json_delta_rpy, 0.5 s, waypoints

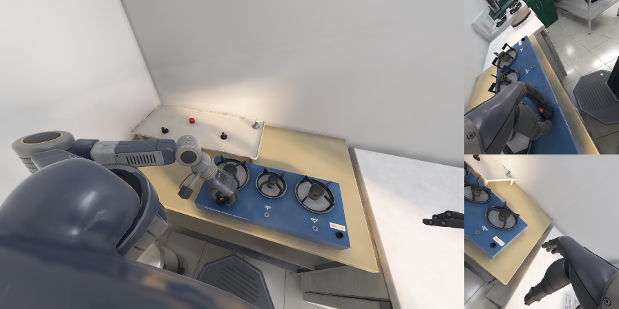R 368 -350 225, 0 0 -100, 94 34 0, 96, tips 15 -12 123, 21 106 124, 4 106 125, -13 107 122, -28 104 102. L 288 180 80, -9 11 -99, -29 95 13, 33, tips 15 -21 124, 24 -70 125, 6 -68 124, -10 -43 56, -22 -42 51. Base. Head 28 50. Camera 100 36 610, 57 30 -77, 47 -88 0

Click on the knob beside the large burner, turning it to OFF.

{"right": {"position": {"x": -1.2, "y": 0.2, "z": 0.5}}, "left": {"position": {"x": -6.7, "y": 1.3, "z": 9.7}, "rotation": {"roll": -6.2, "pitch": -5.1, "yaw": -25.8}, "grip": 0.40, "thumb": {"thumb_x": 0.1, "thumb_y": 2.1, "thumb_z": 0.0}, "index": {"index_x": 0.0, "index_y": -2.5, "index_z": 0.0}, "middle": {"middle_x": 0.0, "middle_y": -4.9, "middle_z": 0.5}, "ring": {"ring_x": 0.1, "ring_y": 2.5, "ring_z": 7.6}, "little": {"little_x": 0.9, "little_y": 2.9, "little_z": 7.6}}, "head": {"pan": -0.2, "tilt": 0.0}}
